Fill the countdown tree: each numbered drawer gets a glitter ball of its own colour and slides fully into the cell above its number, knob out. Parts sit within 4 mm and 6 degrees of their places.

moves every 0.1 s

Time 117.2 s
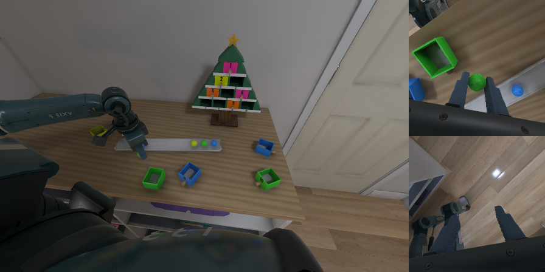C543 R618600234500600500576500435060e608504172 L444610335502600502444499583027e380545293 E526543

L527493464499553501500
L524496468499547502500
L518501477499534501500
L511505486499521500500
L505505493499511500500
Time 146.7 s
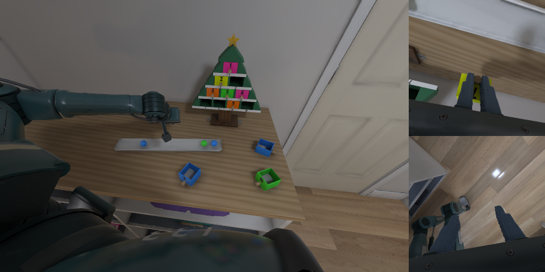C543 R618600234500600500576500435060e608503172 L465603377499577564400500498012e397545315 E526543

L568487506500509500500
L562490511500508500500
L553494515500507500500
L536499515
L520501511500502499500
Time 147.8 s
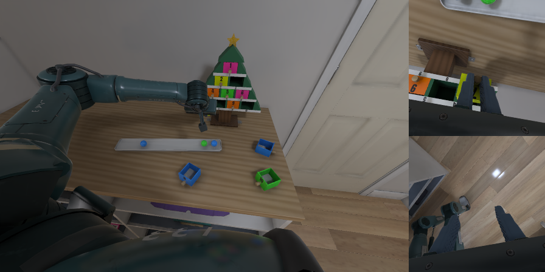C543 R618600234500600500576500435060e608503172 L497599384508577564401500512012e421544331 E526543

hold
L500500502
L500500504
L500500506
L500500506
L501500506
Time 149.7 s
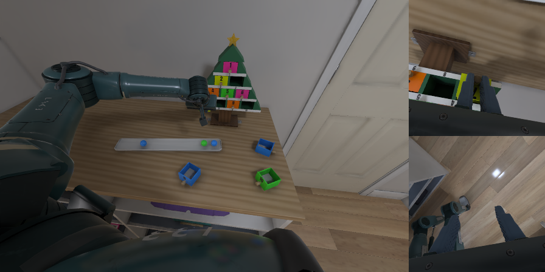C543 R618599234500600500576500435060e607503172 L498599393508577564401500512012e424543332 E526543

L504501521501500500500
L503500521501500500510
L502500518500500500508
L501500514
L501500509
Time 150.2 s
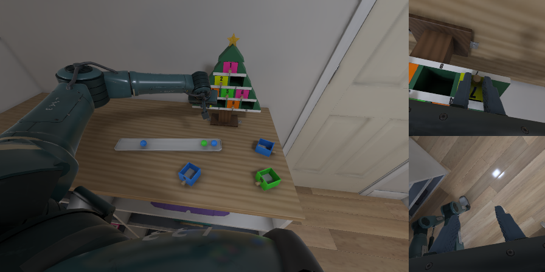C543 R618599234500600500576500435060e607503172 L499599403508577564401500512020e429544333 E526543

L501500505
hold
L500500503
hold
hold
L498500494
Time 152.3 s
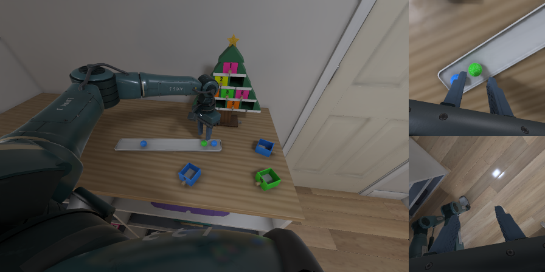C543 R618600234500600500576500435060e608503172 L498614365495600496430500571038e434545335 E526543

L499515496500499500500
L499523496500499500500
L499525497
L499520497
L499511499
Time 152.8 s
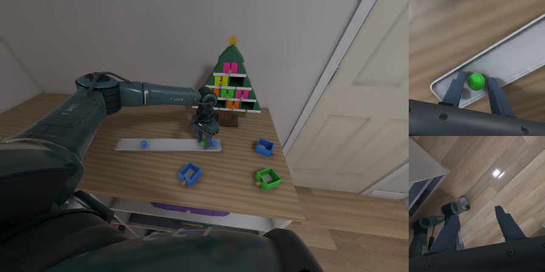C543 R618600234500600500576500435060e608503172 L497625363495600495429500570038e434550334 E526543

L500505500
hold
hold
L500500500500500500497
hold
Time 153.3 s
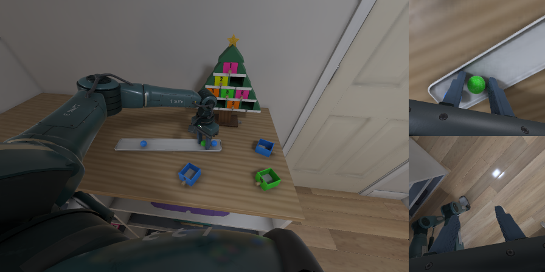C543 R618600234500600500576500435060e608503172 L497626363495600495429500570035e435550334 E526543

L500500500500500500497
hold
L500500500500500500497
hold
L500500500500500500497
hold
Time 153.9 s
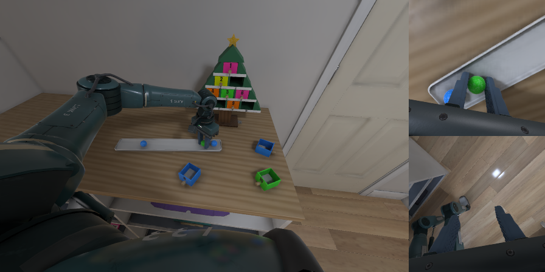C543 R618600234500600500576500435060e608503172 L497626363495600495429500570027e434550334 E526543

L500500500500500500497
hold
L500500500500500500497
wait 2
L500493500
L502485500500501500500
L507479496500506500500
L515477490500513500500
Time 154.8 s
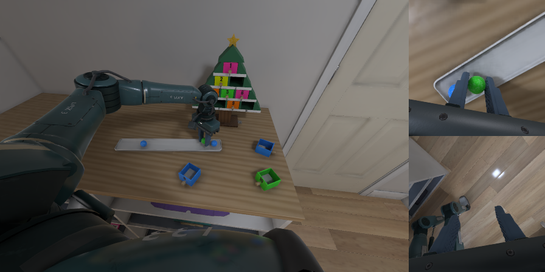C543 R618600234500600500576500435060e608503172 L498621363495600496431500573027e435548334 E526543

L528481480500527499500
L539487471501539499500
L546491465501546499500e533493504
L550491463500549499500
L552491461499551498500
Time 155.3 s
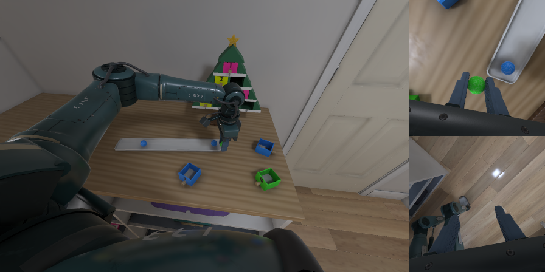C543 R618600234500600500576500435060e608503172 L519613348495600500494500600027e448544336 E526543

L552491461499551498500
L551491461499551498500
L550492462499550499500
L547494464499547499500
L541497468499541499500
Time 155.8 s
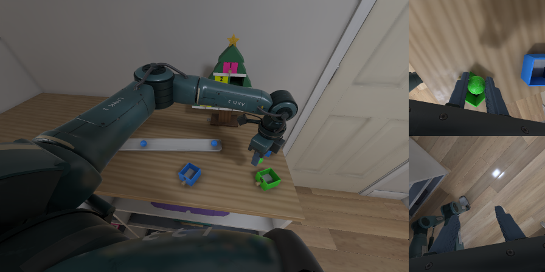C543 R618600234500600500576500435060e607503172 L546609328498600501576501565027e472544333 E526543

L529502477499529499500
L518505486499519499500
L508504495500509499500
L503501499
hold
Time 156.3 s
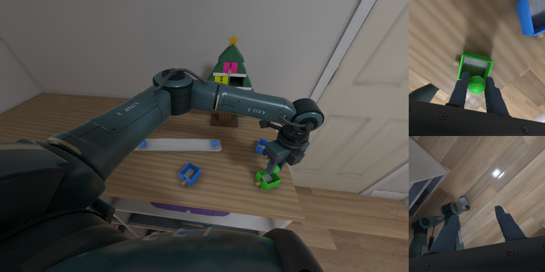C543 R618600234500600500576500435060e608503172 L555610321500600500592500538027e481545329 E526543

L500500500
L499501500
L498506500
L498511500500501500500
L498518501
L498523501500501500500
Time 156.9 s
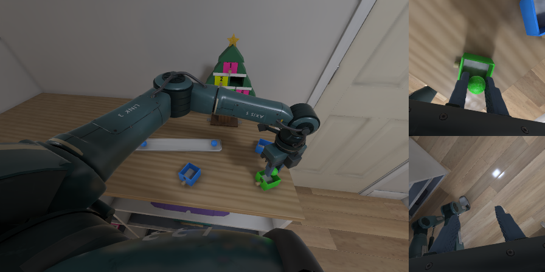C543 R618600234500600500576500435060e608503172 L554614321500600500593500537027e481547330 E526543

L499523500
L500519500
L500514500
L500508500500500500504
hold
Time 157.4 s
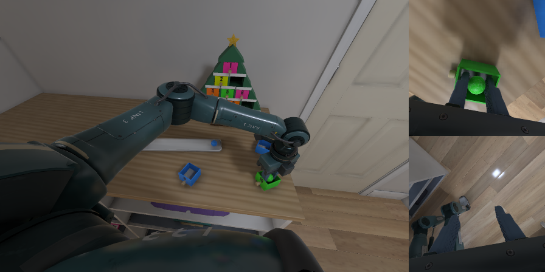C543 R618600234500600500576500435060e608503172 L554623321500600500593500537030e481552329 E526543

L500501500
hold
hold
hold
hold
L500493500
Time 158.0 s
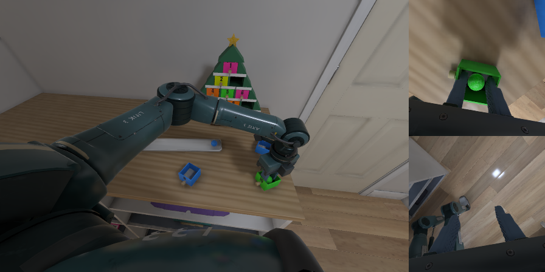C543 R618600234500600500576500435060e608503172 L554624321500600500593500537031e481552329 E526543

L500486500
L500479500
L500477499500501500500
L498482499502505501500
L495491499504512502500
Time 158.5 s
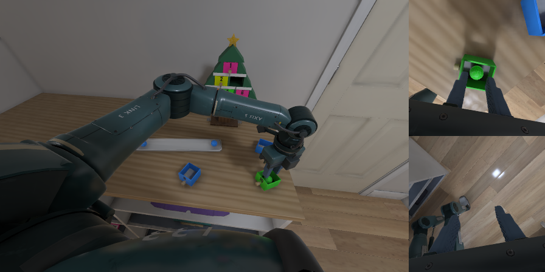C543 R618600234500600500576500435060e608503172 L554614321499600501594500534031e480547330 E526543

L490498499508525502500
L485501498513537501510
L483501497516545499500e484483506
L483501496517548497500
L485501495517549494500
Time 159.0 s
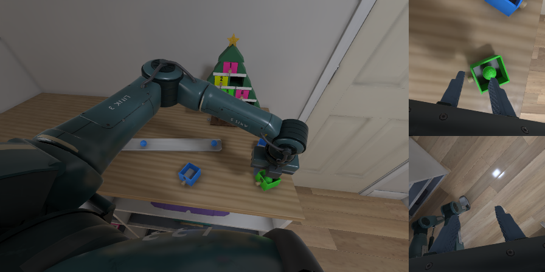C543 R618599234500600500576500435060e607503172 L546614319509597524594499467041e474540332 E526543

L486500493515549491500
L487500492512546490500
L488500491509542490500
L492500493506531492500
L495500495503519494500
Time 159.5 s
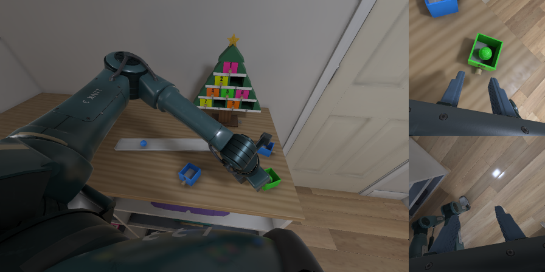C543 R618599234500600500576500435060e608503172 L540614315545586522543500410041e453538336 E526543

L498500498501508497500
L500500499500502499500
hold
hold
L504508502500500500485
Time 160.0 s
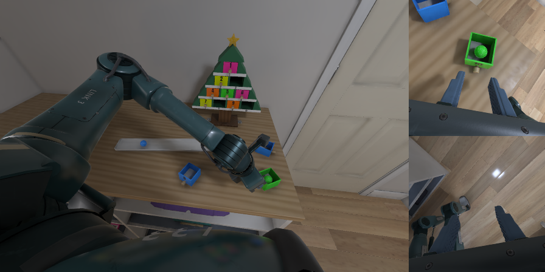C543 R618599234500600500576500435060e607503172 L540614315549585519536500407040e450539336 E526543

L508517504
L510524505500499501500
L511525505
L509518504
L505510502
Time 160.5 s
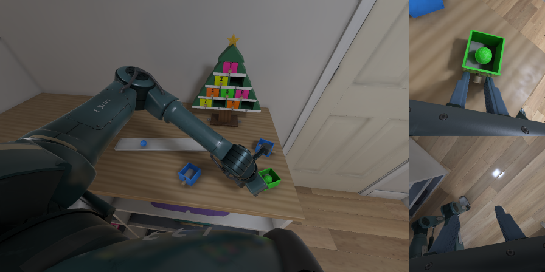C543 R618599234500600500576500435060e607503172 L545625317549585520537500407026e456546336 E526543

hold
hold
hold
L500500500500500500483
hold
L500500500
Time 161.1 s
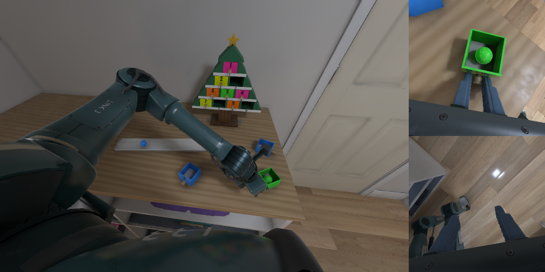C543 R618599234500600500576500435060e607503172 L545625317549585520537500407014e456547336 E526543

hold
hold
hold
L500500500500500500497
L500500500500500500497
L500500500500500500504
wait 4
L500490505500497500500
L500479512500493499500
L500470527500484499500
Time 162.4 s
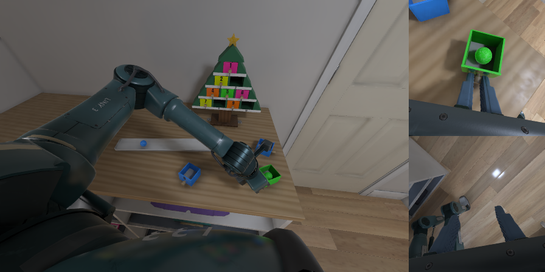C543 R618599234500600500576500435060e607503172 L545621319548585522541500409013e455544336 E526543

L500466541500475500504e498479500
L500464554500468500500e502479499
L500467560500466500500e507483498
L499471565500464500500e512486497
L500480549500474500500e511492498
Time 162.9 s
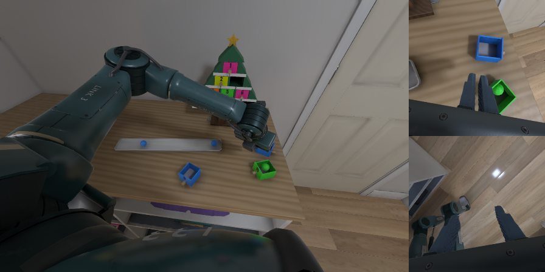C543 R618599234500600500576500435060e607503172 L545604348529585544584500445007e457535335 E526543

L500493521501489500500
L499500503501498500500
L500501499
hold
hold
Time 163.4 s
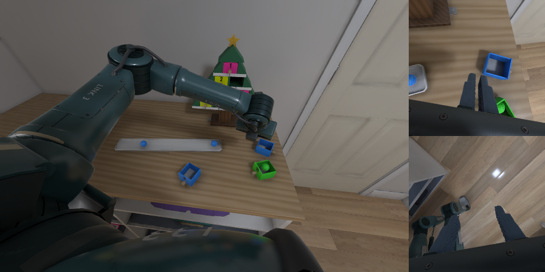C543 R618600234500600500576500435060e608503172 L544602353524585547589500454007e459535335 E526543

L502503494496494502529
L504506486491487504500
L509511475483477505500
L513515465475469506500
L515517460472466504500
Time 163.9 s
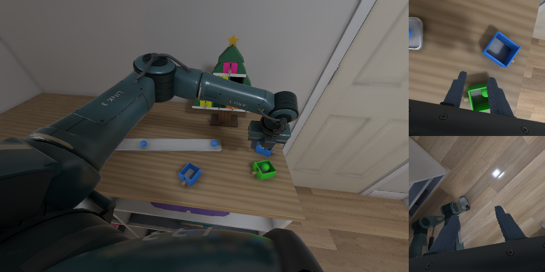C543 R618600234500600500576500435060e608503172 L549607341503597525600499491036e471538333 E526543

L515515461474467501500
L512510471481475499500
L509506482488485498500
L504503492494493499500
hold
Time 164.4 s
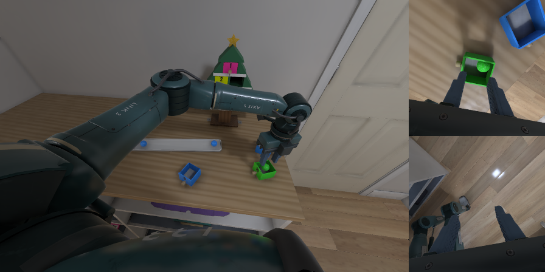C543 R618600234500600500576500435060e608503172 L554611330500600499597500524036e479546330 E526543

hold
L496505502501500499507
L492509504
L492512504500499500500
L494513503
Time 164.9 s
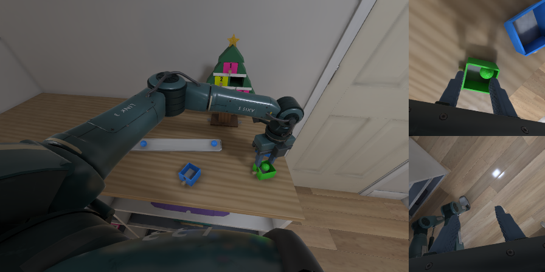C543 R618600234500600500576500435060e608503172 L551615331500600500597500525043e477547331 E526543

L496513502
L498511501
L500507500
hold
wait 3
L500501500
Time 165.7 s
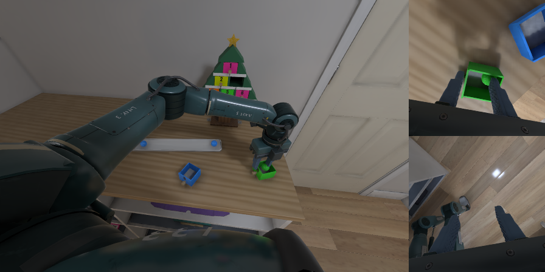C543 R618600234500600500576500435060e608503172 L550619332500600500597500525043e476550331 E526543

L500502500
L500503500
L500503500
L500504500
L500500500
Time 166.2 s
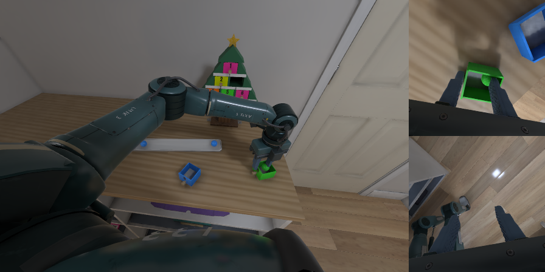C543 R618600234500600500576500435060e608503172 L551620332501600500597499525043e476550331 E526543

hold
hold
hold
hold
hold
L499501500500500500497
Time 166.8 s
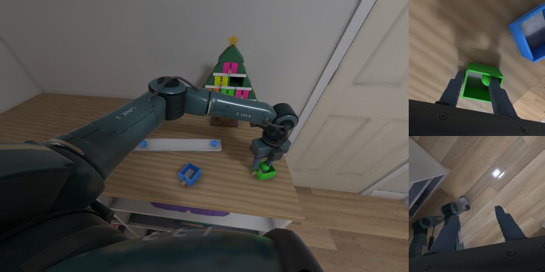C543 R618600234500600500576500435060e608503172 L550620332500600500597500525043e476550331 E526543

hold
L500502500500500500497
L500502500500500500497
L500501500500500500497
L500501500499500500497
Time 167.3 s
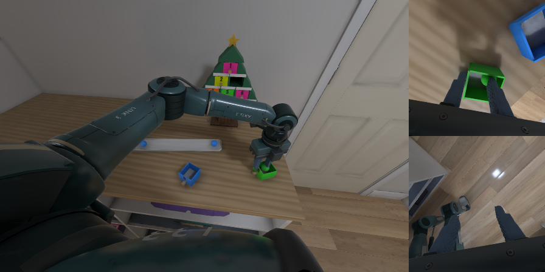C543 R618600234500600500576500435060e608503172 L550620332501600500597499525034e476550331 E526543

L500501500499500500497
L500501500500500500497
L500501500500500501497
L500501500500500501497
hold
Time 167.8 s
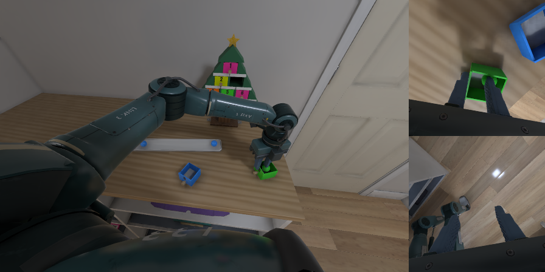C543 R618600234500600500576500435060e608503172 L550620332500600500597500525028e476550331 E526543

hold
L499501500500500500497
hold
L500501501500500500497
hold
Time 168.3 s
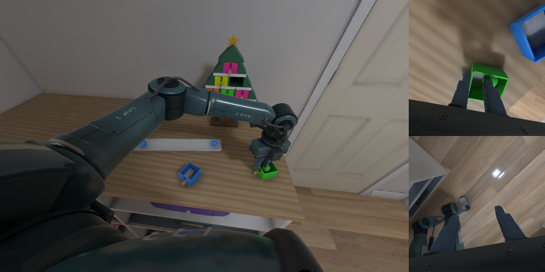C543 R618600234500600500576500435060e608503172 L550620332500600500597500525022e476550331 E526543

L500501500500500500497
hold
L501500500500500500497
hold
hold
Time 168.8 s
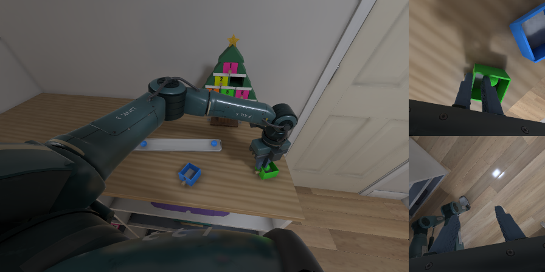C543 R618600234500600500576500435060e608503172 L550620332500600500597500525016e476550331 E526543

L500500500
hold
L500499500
L501496500
L502491499
L504484498
L506481497500499500518
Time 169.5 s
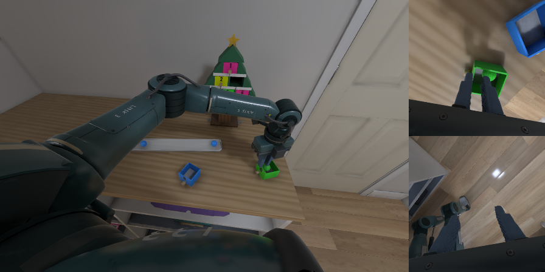C543 R618600234500600500576500435060e608503172 L552615331500600500597500525016e477548331 E526543

L507486496
L507494496
hold
hold
L500500500
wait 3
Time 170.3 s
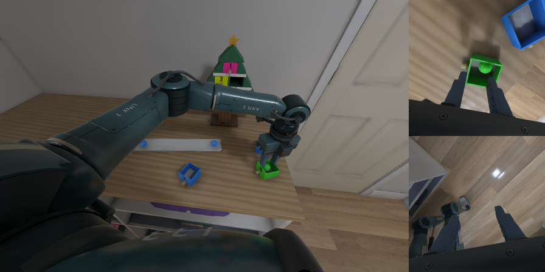C543 R618600234500600500576500435060e608503172 L554613330500600500597500526034e479547330 E526543

L502503504
L505505507500501500500
L506508508
L506509508
L504512505
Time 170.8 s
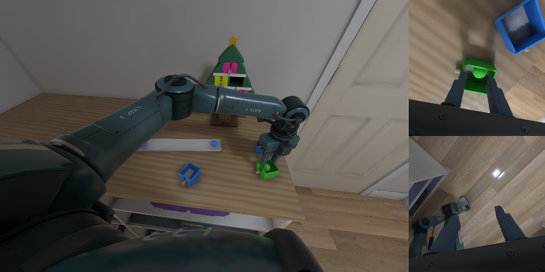C543 R618600234500600500576500435060e608503172 L556616333500600499597500525034e482549329 E526543

L502514502
L500512500
L499509500
L499508500500500501497
hold
